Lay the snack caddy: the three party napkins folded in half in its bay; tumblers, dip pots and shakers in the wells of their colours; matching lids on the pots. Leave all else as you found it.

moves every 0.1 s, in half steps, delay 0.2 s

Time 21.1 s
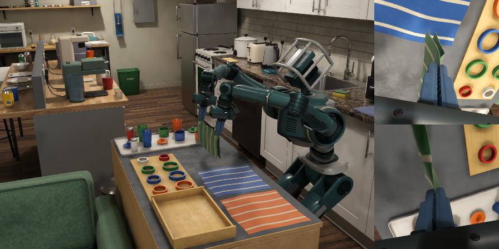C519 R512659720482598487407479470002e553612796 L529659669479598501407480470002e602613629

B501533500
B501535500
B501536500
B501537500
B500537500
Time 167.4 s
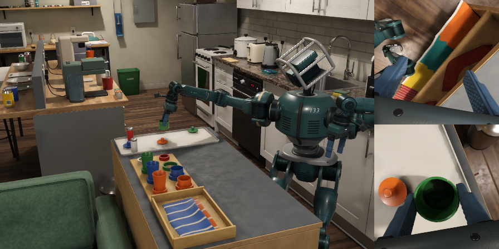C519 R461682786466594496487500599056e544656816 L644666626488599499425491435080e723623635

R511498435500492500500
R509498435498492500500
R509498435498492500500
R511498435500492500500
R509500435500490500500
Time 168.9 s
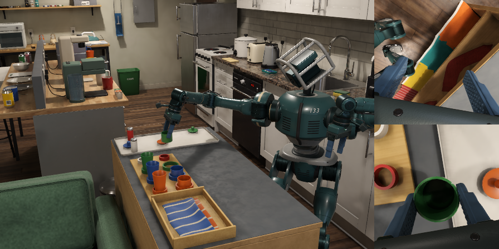C519 R468682733468594488464500593056e526653798 L644666626488599499425491435080e723623635

R509500435498492502500
R507500434500490502500
R507502434500490500500
R509502435500492500500
R509502436500492500500
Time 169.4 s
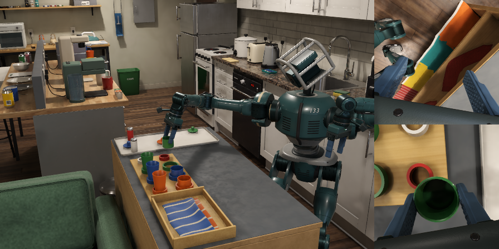C519 R470682715469594485456500590056e519652787 L644666626488599499425491435080e723623635

R509504436500492500500
R507506436500492502500
R508506438500494502500e489494453
R507506444500496500500e490492457
R506506452500496500500
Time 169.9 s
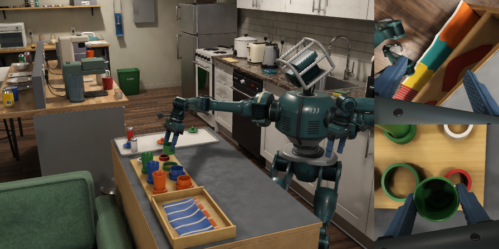C519 R472684697470594482449500586056e514652773 L644666626488599499425491435080e723623635

R504510458500496500500
R505510464
R504510470500498500500
R502512478
R501512484
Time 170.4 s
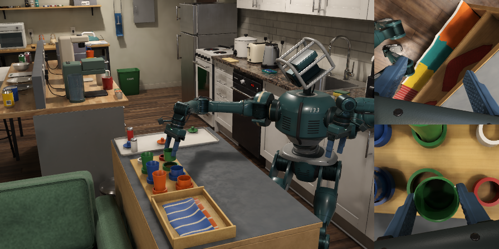C519 R473686684471594482446500584056e512651763 L644666626488599499425491435080e723623635

R500508488
R502504490
hold
R500502500
hold
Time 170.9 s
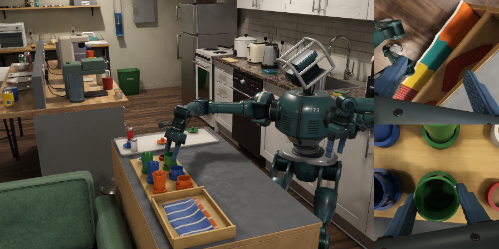C519 R474689680471594481445500584056e512652759 L644666626488599499425491435080e723623635

R500500500500498500500
hold
hold
R500502500
R500506500
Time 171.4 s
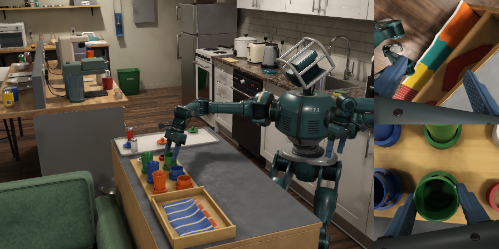C519 R474689680471594481445500583056e512652759 L644666626488599499425491435080e724623635

R500508502
R500512502
R500512500
R500512498
R500512498
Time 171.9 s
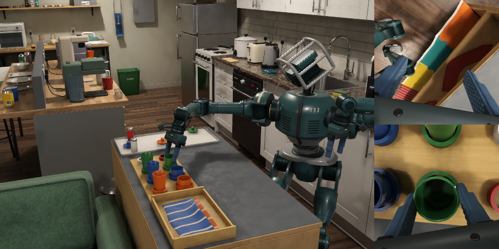C519 R473691680471594481445500583056e512652760 L644666626488599499425491435080e723623635

R500512500
R500510500
R500508500
hold
hold
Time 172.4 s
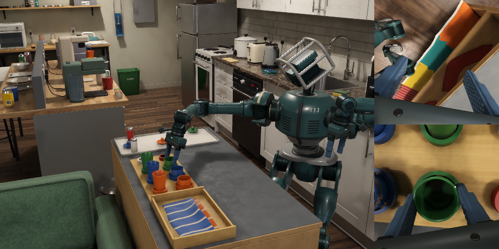C519 R473694680471594481445500583056e512653760 L644666626488599499425491435080e723623635

R500502500500500500520
hold
R500500500
hold
hold
hold
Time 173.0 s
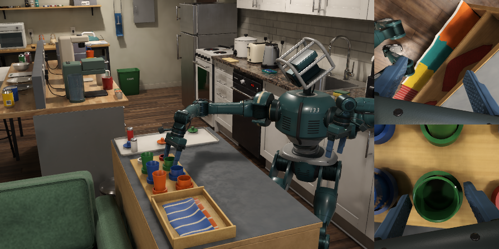C519 R473695680471594481445500583076e512653760 L644666626488599499425491435080e724623635

hold
R502486502
R502474502
R501462506
R500454512500502502500
R489452526497506505500
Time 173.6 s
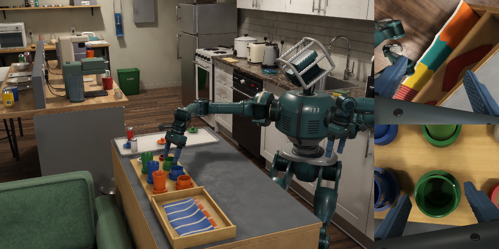C519 R474692680471594481445500583076e512653760 L644666626488599499425491435080e723623635

R475458542496508507496
R462468558494510509500
R454478566493512513494
R451484570493512515497
R451486572493512515497
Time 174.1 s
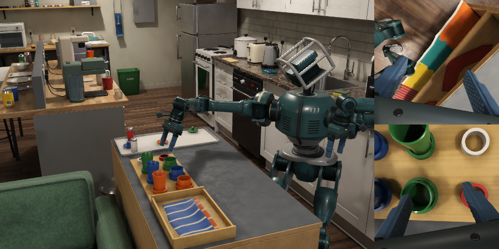C519 R469680689465592480449500586072e513651767 L644666626488599499425491435080e723623635

R451486572493514515500
R449486571493514515497
R445490569493512513500
R440496565493512513500
R435502558495514513500
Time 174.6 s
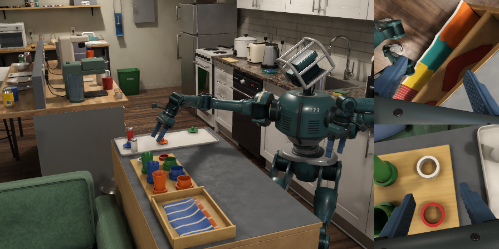C519 R454676710449583479462499592064e517652782 L644666626488599499425491435080e724623635

R432506556497514514495
R430510555497512514500
R432510556495512513500
R440508547496512511500
R451506539498510510497
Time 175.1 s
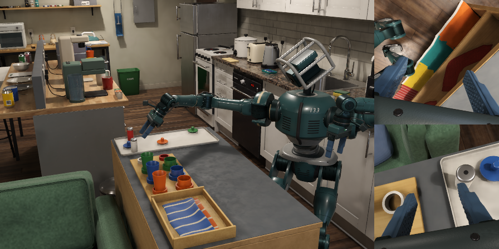C519 R436677727437575483473499596059e520652788 L644666626488599499425491435080e724623635

R464504527498506508500
R475502522499506504500
R488502510500504502500
R496500501
hold
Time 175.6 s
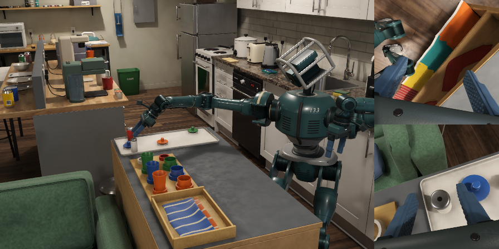C519 R425678735431571486480500598056e520652788 L644666626488599499425490435080e724623635

hold
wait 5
R498508500
R496516499
R494524499
R491528496500500500497
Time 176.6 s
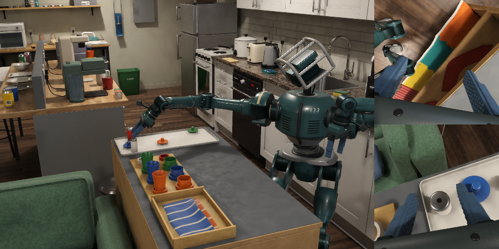C519 R424679735430571486480500598056e520652788 L644666626488599499425491435080e723623635

R489538496
R488544498
R490540498
R492532498
R494524499
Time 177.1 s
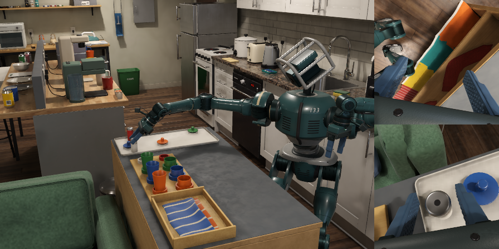C519 R422689734431571486480500598053e519653787 L644666626488599499425491435080e724623635

R496518499
hold
hold
R500500500
hold
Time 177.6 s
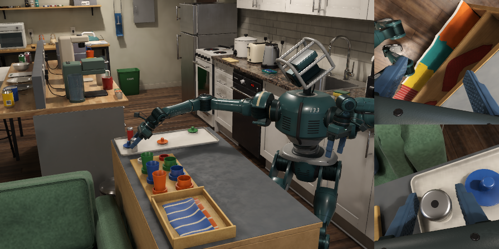C519 R420694734431571486480500598053e519653785 L644666626488599499425491435080e724623635

R500500500500500500494
hold
R500500500500500500494
R500500500500500500494
R500500500500500500494
R500500500500500500494
R500500500500500500494
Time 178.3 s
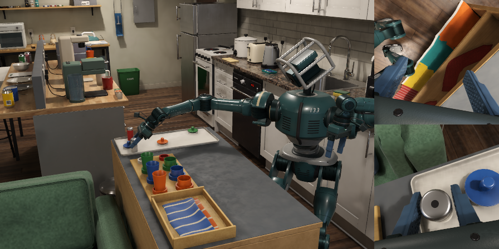C519 R420694734431571486480500598041e519653785 L644666626488599499425491435080e724623635

R500500500500500500494
hold
R500500500500500500494
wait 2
R500494500
R500486500
R500476498
R501470496
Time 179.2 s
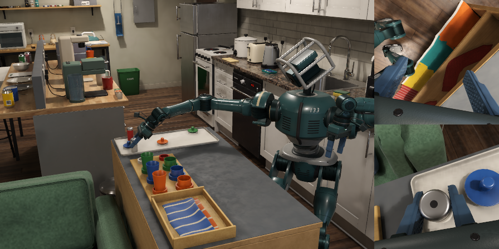C519 R420694734431571486480500598033e519653785 L644666626488599499425491435080e723623635

R503464495
R506462491500498500500
R507468483
R509480473500496500500
R513490466500494500500
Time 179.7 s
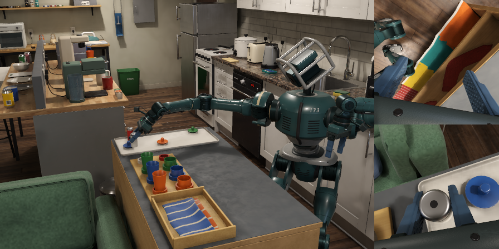C519 R421685733431571486480500598033e519653785 L644666626488599499425491435080e723623635

R516496460500494500500
R517500456500494500500
R517500455500494500500
R519500457500494500500
R519500457500494500500
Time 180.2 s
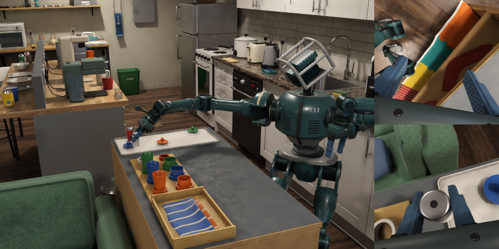C519 R424682724431571483476500597033e517653782 L644666626488599499425491435080e723623635

R517500455500494500500
R517500455500492500500
R517500456500492500500
R517500458500494500500
R517500458500494500500
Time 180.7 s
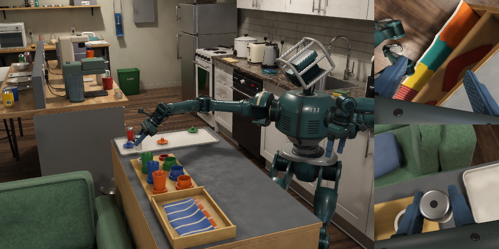C519 R430683711433571478469500595033e516654778 L644666626488599499425491435080e723623635

R516502462
R514504470500496500500
R511508474
R508510479500498500500
R506512483
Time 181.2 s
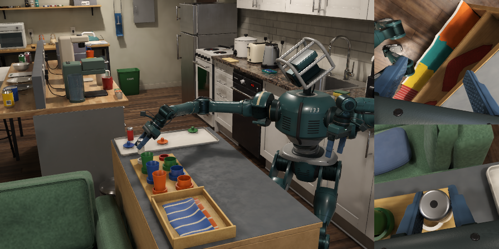C519 R434683700434571475464500593033e514654773 L644666626488599499425491435080e723623635

R505512487
R504510489
R504508493
R501506496
R500502498
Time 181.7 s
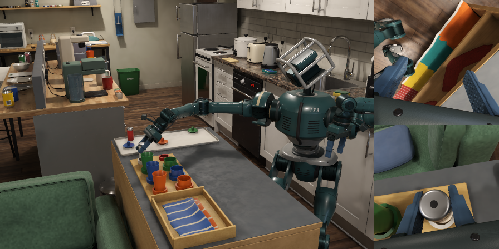C519 R435686696434571474464500593033e514655771 L644666626488599499425491435080e723623635

hold
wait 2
R500502500
R500504500
R500508500
R502510500
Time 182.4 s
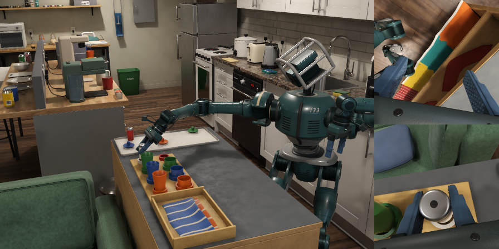C519 R436687695434571474464500593033e514655770 L644666626488599499425491435080e723623635

R502512502
R500512502
R500510500
R500510500
R502512500
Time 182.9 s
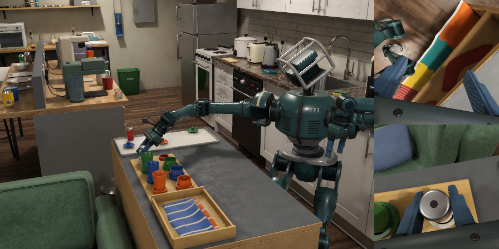C519 R436690695434571474464500593033e514656771 L644666626488599499425491435080e724623635

R502512500
R500508500
R500506500
hold
hold
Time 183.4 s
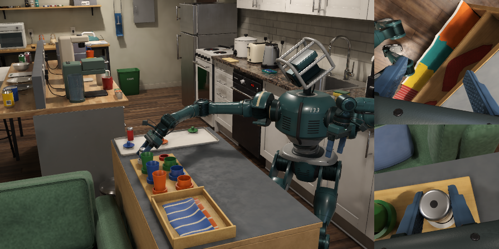C519 R436692695434571474464500593033e514656771 L644666626488599499425491435080e723623635

R500502500500500500520
R500500500
hold
hold
hold
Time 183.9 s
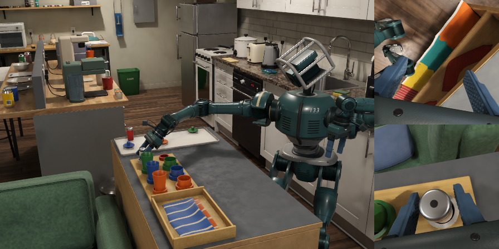C519 R436693696434570474464500593048e514656771 L644666626488599499425491435080e723623635

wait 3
R504488501
R509474504
R515460507
R518452512
R513448525500502500500
